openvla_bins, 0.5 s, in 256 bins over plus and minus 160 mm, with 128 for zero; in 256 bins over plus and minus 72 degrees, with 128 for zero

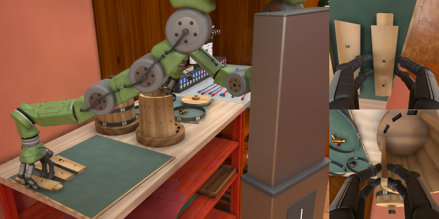R 8 -91 1534, -36 77 52, -42 37 -83, 8, tips 19 -11 146, 18 12 147, -18 12 146, -18 -12 146. L -458 260 1174, 5 94 34, -45 33 -83, 47, tips 19 31 146, 18 -32 146, -18 -31 146, -18 32 146. Base. Camera 643, -5 -94 -34

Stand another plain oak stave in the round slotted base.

129 120 124 128 128 128 54 128 118 129 128 139 128 128 138 129 128 118 129 127 127 128 128 128 128 59 128 121 127 128 136 126 128 138 126 128 119 126 128 128 128
